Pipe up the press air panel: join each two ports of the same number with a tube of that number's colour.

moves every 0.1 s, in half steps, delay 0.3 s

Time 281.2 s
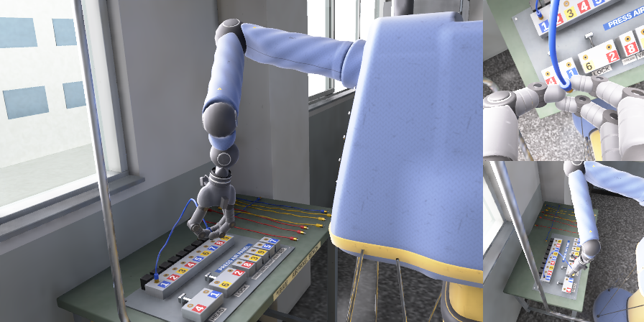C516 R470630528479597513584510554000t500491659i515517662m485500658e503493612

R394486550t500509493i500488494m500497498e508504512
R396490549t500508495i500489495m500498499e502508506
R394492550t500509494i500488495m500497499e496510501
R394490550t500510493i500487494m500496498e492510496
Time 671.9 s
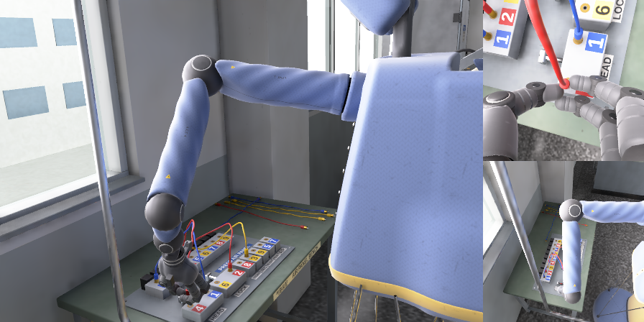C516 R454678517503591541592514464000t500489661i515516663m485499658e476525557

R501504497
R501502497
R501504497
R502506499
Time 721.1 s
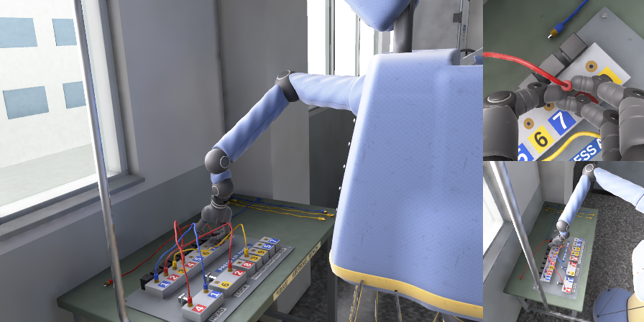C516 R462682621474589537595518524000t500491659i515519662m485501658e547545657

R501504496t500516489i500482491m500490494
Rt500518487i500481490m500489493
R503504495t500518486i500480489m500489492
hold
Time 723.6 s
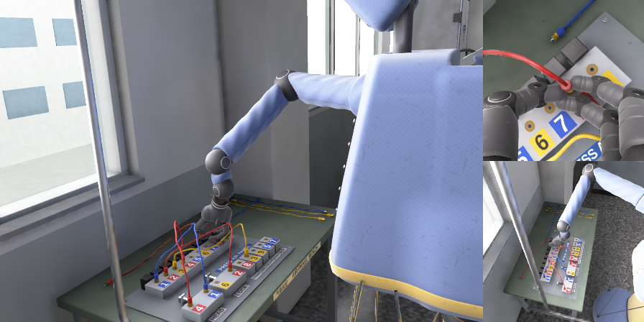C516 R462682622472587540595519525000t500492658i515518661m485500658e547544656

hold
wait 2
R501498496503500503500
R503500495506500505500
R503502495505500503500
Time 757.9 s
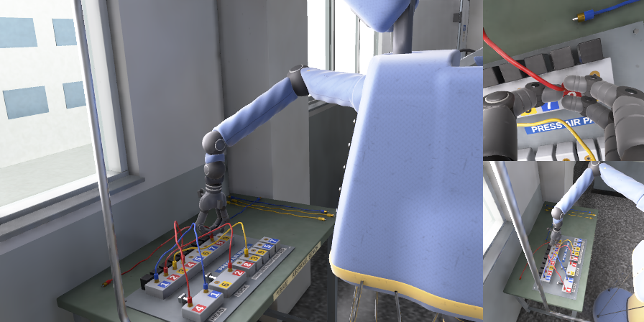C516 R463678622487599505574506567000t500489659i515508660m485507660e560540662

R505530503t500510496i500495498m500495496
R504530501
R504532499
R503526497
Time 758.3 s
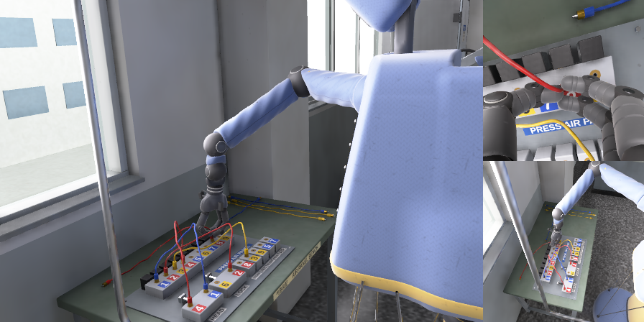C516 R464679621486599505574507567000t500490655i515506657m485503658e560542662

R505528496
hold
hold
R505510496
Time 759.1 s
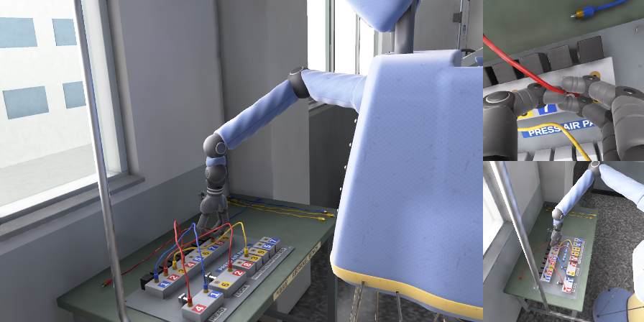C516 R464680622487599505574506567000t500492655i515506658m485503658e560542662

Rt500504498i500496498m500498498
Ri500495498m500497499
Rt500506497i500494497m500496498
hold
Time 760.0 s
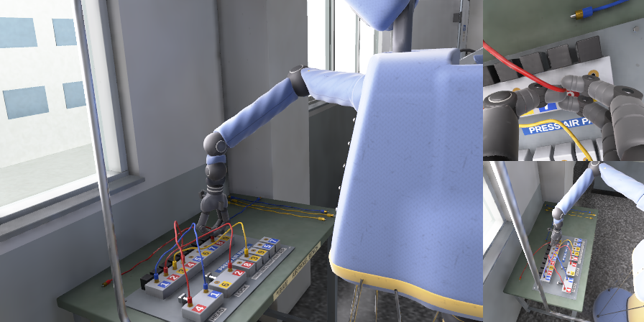C516 R464679622487599505574506567000t500493658i515506661m485504660e560540662

hold
R501492497
Rt500506495i500493495m500496496
R501492497t500498498i500502498m500504499
Rt500489500i500511499m500514500
Rt500486501i500514500m500516501
Rt500487501i500513499m500513501
Rt500494501i500506500
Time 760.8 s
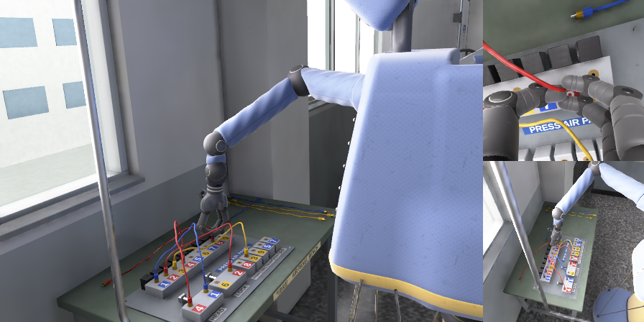C516 R464679622487599505574507567000t500491658i515508661m485505659e560540662

Rt500498500
hold
hold
hold
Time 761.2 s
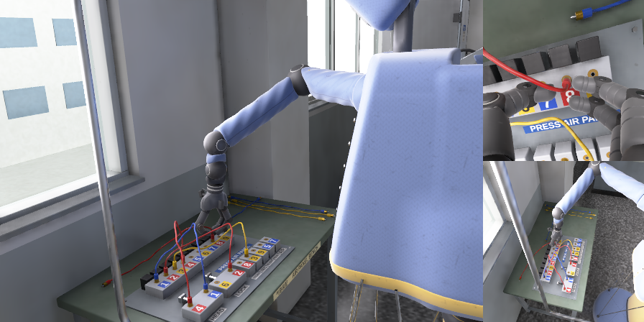C516 R464678622487599505574506567020t500478659i515521660m485520660e560540662

R505490496498500494500
R510480493495500485500
R512464492490500474500
R513444494487500464500
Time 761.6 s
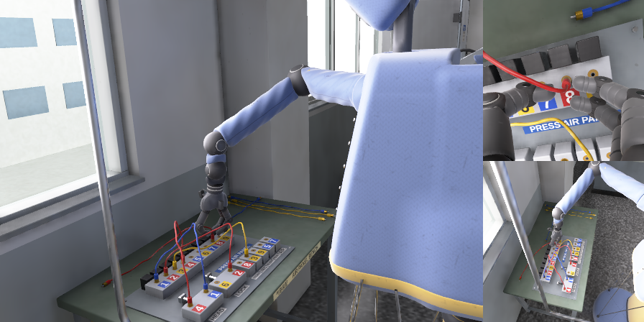C516 R465677622489599504574506567020t500478659i515521660m485520660e560540662

R496424499487500466500
R464408507492502473500
R434418516495506485500
R406446521499510496500e427480454
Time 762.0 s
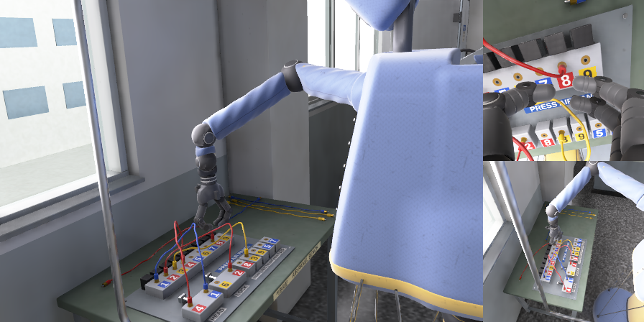C516 R467666621510599496574495567020t500478659i515521660m485520660e551533658

R388468516503518501500
R379476500503528503500
R379484481503538503500e410504434
R379488467505546503500e405502423
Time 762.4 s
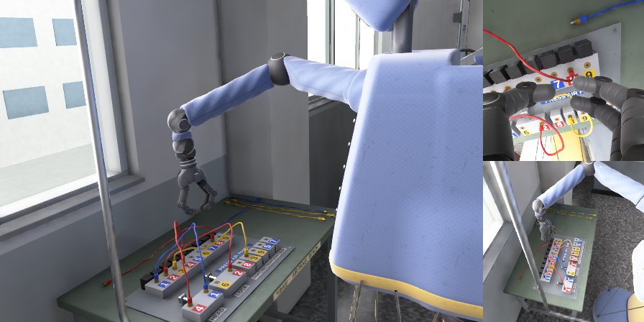C516 R447654625516598492580492560020t500478659i515521660m485520660e535528648

R380492451503550501500
R389502440500556500500
R398516429497560499500e419548421
R409524422495560497500e428548424
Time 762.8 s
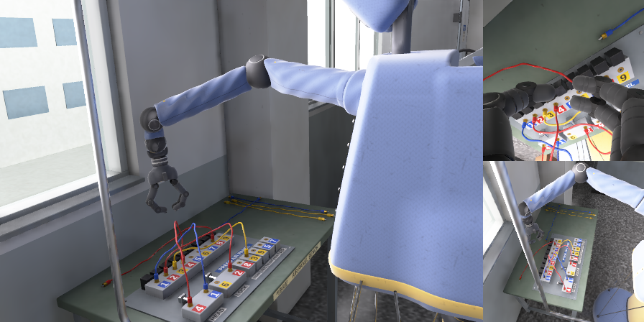C516 R420652618512599489595492531020t500478659i515521660m485520660e515530632

R416528411491562499500e442560434
R425536406489562499500e456572447
R430538404487562500500
R432542404485564500500
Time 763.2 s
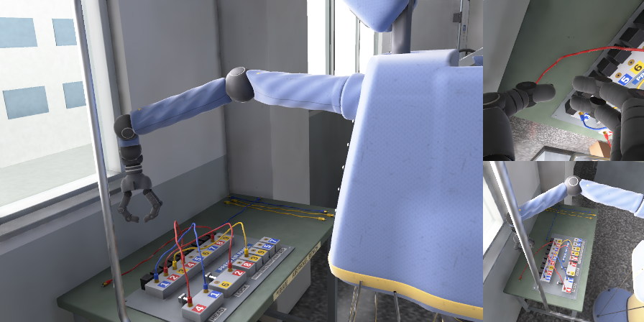C516 R399657601508598479598489485020t500478659i515521660m485520660e500540616

R435546413484560503500
R445558423481552508500
R458568440478544511500
R470576459475534514500e531612520
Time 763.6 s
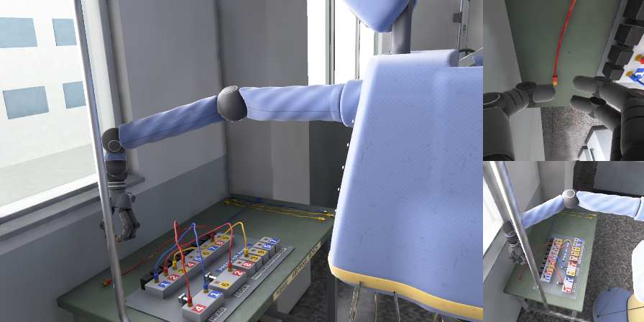C516 R383666580496595468581484443020t500478659i515521660m485520660e494556609

R481570472476524516500
R490554482481516512500
R495530489490508509500
R498512494495504506500
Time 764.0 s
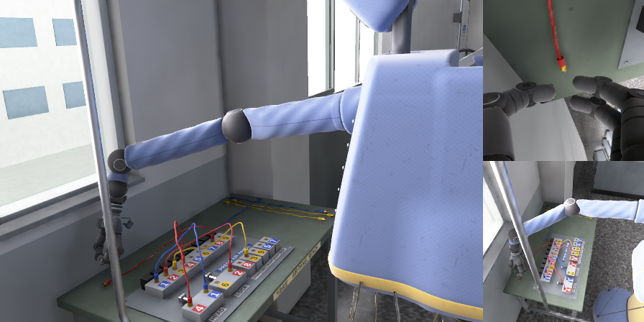C516 R375682569480587455565478427020t500478659i515521660m485520660e500577612

hold
hold
hold
hold
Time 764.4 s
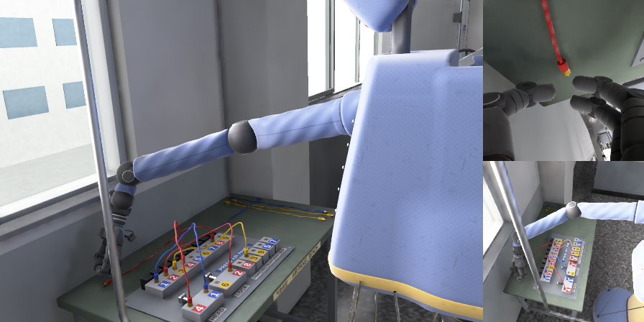C516 R373686568475584452563477426020t500478659i515521660m485520660e503583614

hold
R503500497
R503502497
hold
hold
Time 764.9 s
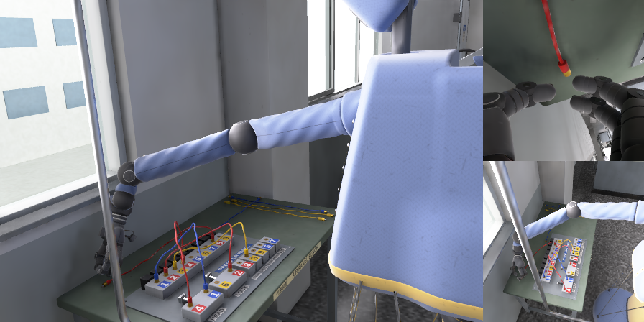C516 R373686568474584452563477426020t500478659i515521660m485520660e503583614

R505510494500504500500
R508524491500508500500
R508530491500508500500
R504524492
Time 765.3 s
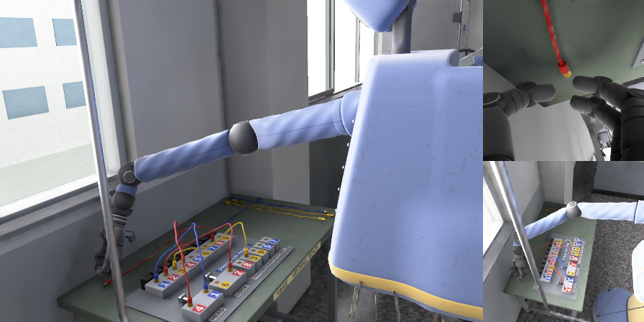C516 R374687568474584452563477426020t500478659i515521660m485520660e504584614

R503520495502502499500
R503514497
R501506497
R503504497
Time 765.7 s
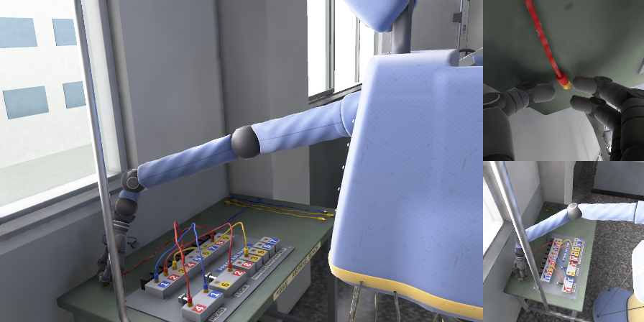C516 R374693567472584453559476423020t500478659i515521660m485520660e505588614

hold
hold
R504500499
R504498499
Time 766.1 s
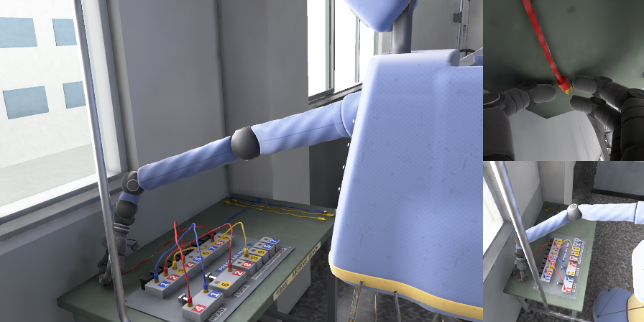C516 R374694568472584454559477423019t500479658i515521660m485520660e505588614

Rt500498502
R503502497
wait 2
Rt500504501i500495500m500495500
hold
Rt500504500i500495500m500495500
Rt500504500i500495500m500495500
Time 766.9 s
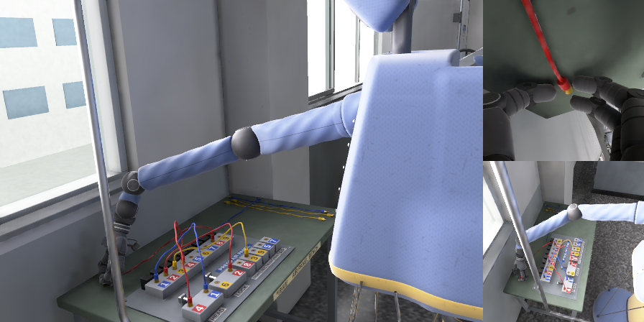C516 R375694568472584454559477423019t500479658i515521660m485520660e505588614

Ri500495500m500495500
Rt500503500m500495500
R502502499t500504500i500496501m500495500
Rt500504500i500496501m500495500
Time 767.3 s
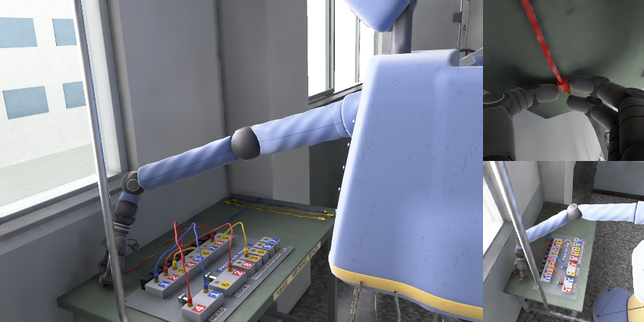C516 R375694567472584454559477423009t500484659i515516660m485514660e505588614

R502502499501500502500t500502498i500497499m500497498
Rt500510492i500490495m500492494
Rt500518486i500483490m500487490
Rt500520485i500481489m500487491
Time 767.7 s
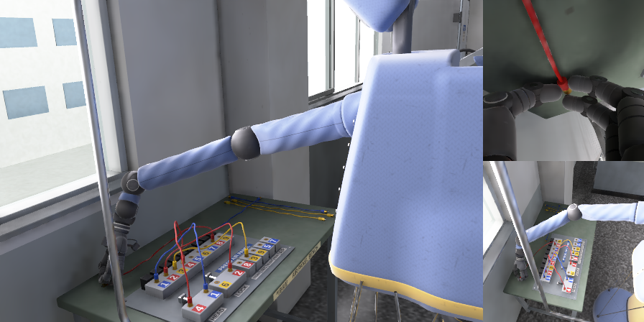C516 R375694567472584454559477423002t500487660i515515660m485508660e505588614

Rt500519487i500479489m500489494
Rt500518488
hold
Ri500478489m500490494
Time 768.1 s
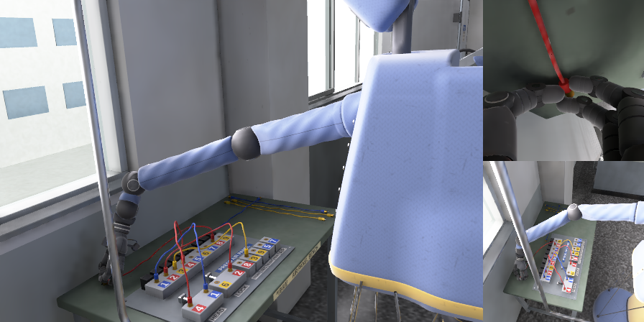C516 R375694567472584454559477423000t500490657i515515659m485501655e505589614

hold
hold
hold
Rt500519487i500477488m500490493
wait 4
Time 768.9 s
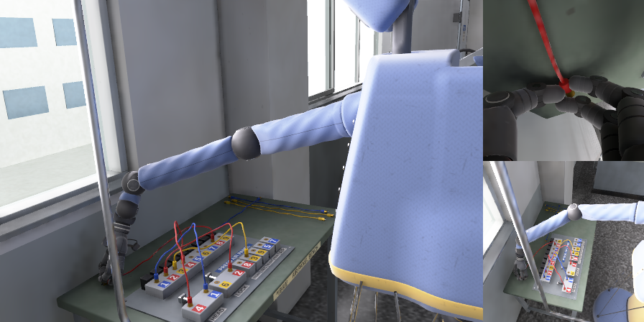C516 R375694568472584454559477423000t500491657i515516660m485500656e505588614

hold
R503488497
R504468499503498497500t500516490i500479490m500492495
R508438504510492493500t500513492i500482491m500494496
R513414508519486488500t500510494i500484492m500497498
R522398518527476485500t500507496i500487493m500499499
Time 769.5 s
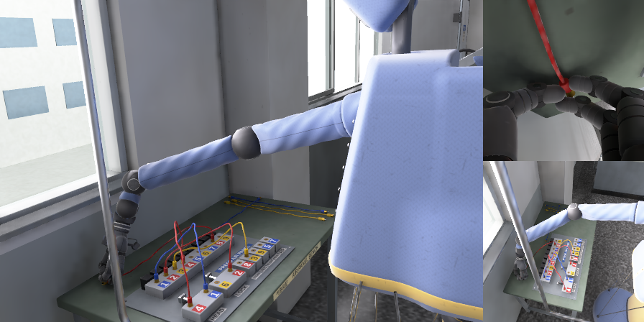C516 R375692568473585454559477423000t500491658i515515660m485500656e505587615

R530394530533466484500t500508495i500486493
R543404550534454487500m500497498
R553420563532442490500e472394469
R560434573534438494500i500485492e487384485
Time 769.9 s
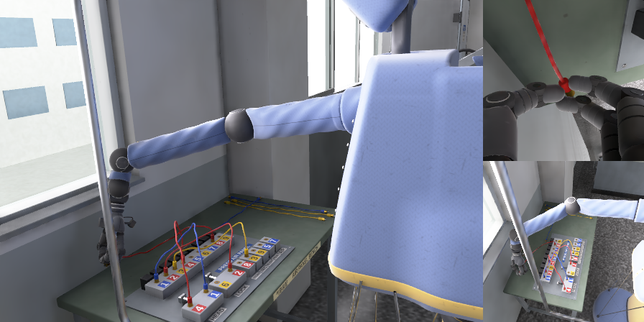C516 R380672573488594468570486430000t500490659i515515661m485501657e498566612

R560448573533438498500e502396499
R562468573532436503500
R563494568531436505500
R559524563528438508500e540484548
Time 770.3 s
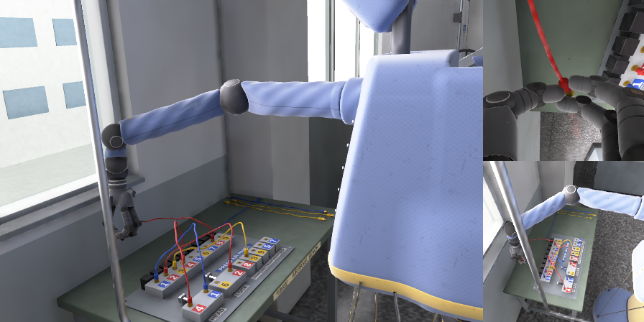C516 R392658589500599490594497466000t500490659i515515661m485501657e498541614

R558550557527438513500
R563568547524438518500
R566570532519444519500
R575556504508456519500t500508496m500498499
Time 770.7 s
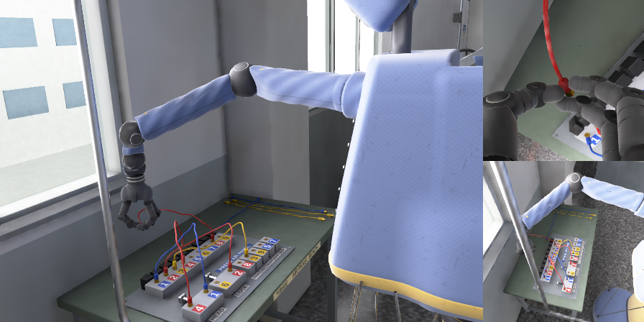C516 R405663605492599510599506515000t500490659i515515661m485501657e508534626

R574536477501470516500
R558518470498482513500
R540512475496490508500t500506496i500487492m500499499
R521506485497496503500t500507496i500486492m500498499
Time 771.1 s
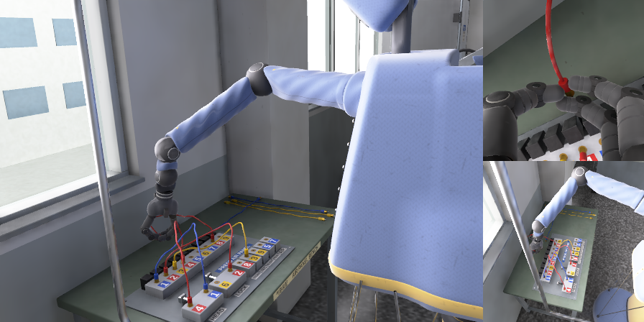C516 R420676607474596513586517549000t500490659i515515661m485501657e524536641

R506500494t500504498i500488493m500500499
hold
hold
hold
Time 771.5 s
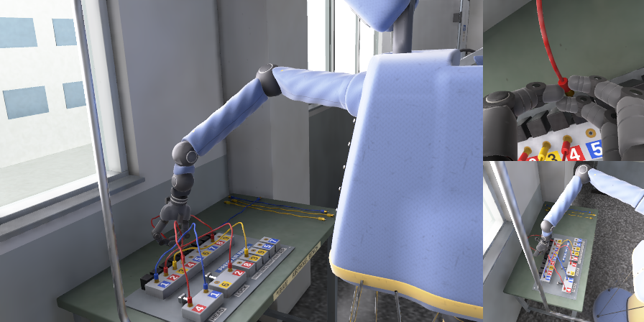C516 R425678604470595510583521552000t500489659i515515661m485501657e529537645

Rt500502499i500491494m500502501
R501498497
R508510493i500491495e495508497
R519526486t500504498i500490494m500500501
R521524485t500505498i500489494
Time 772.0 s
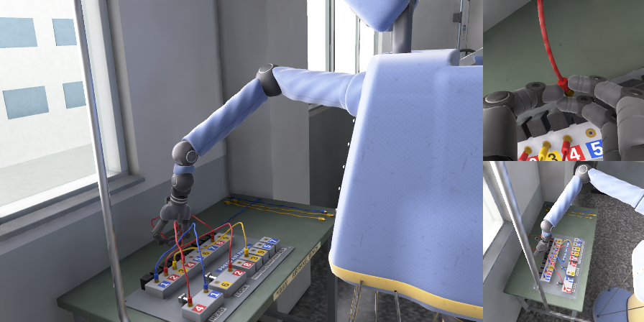C516 R425678604470595510583521552000t500488659i515514660m485502657e530537645

R516514491500498500500t500506497i500489493m500499500
R510502493
R508498493
R508498493
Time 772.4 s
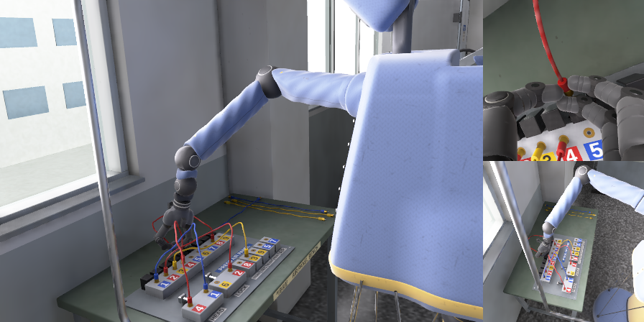C516 R429683602470595510583520552000t500488659i515514660m485502657e530539646

R508498493
R508496493i500488493m500499499
R510494493t500508496i500487492m500498499
R510492491t500509495i500486491m500497498
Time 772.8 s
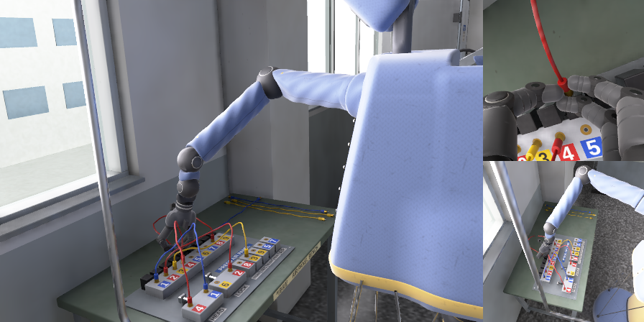C516 R430683601470595510582521553000t500488659i515514660m485501657e530539646

R510492491
R510492493
R510492493
R508492493
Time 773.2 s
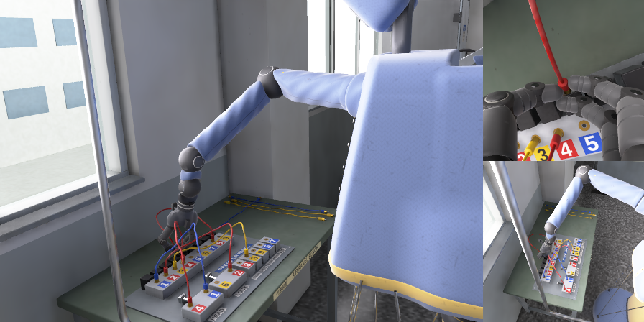C516 R432682600470595510582521553000t500488660i515514660m485501657e531539647

hold
hold
R503498497
hold
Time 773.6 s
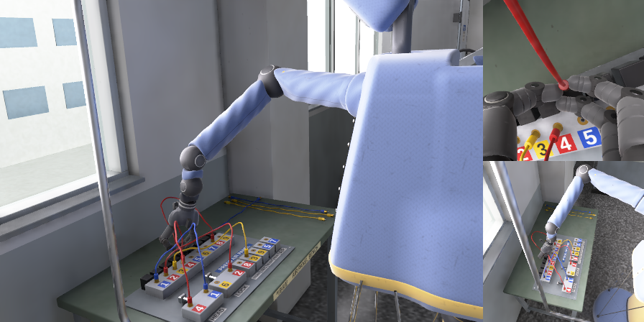C516 R433681600470595510582521553000t500487660i515515660m485500657e532538647

hold
hold
hold
hold
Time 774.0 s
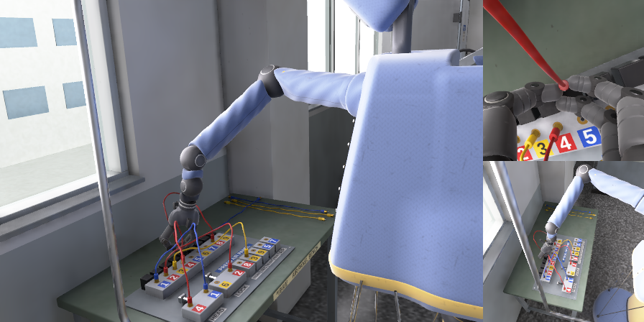C516 R433681600470595510582521553000t500487660i515515660m485500657e532538647

hold
hold
hold
hold
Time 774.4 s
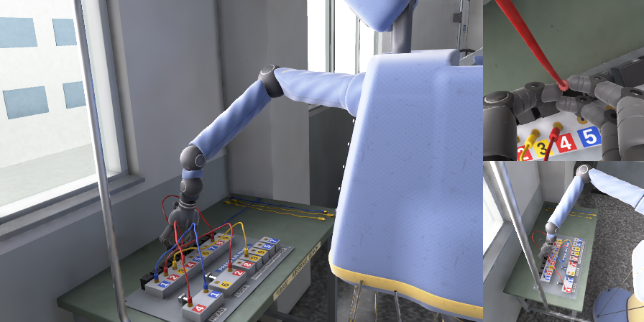C516 R433681600470595510582521553000t500487660i515515660m485500657e532538647

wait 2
Rt500516489i500481488m500494495
Rt500522484i500477485m500489492
hold
Rt500523483i500476484m500489492
Ri500475484
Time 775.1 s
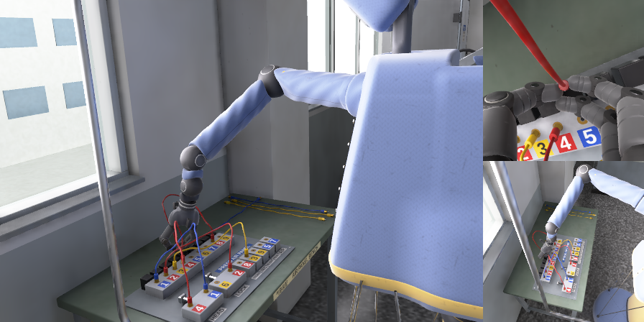C516 R433681600470595510582521553000t500488660i515515660m485499656e532538647

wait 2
R505494496
R505490496
R503484497
R505480496502500499500
R519472494507500496500
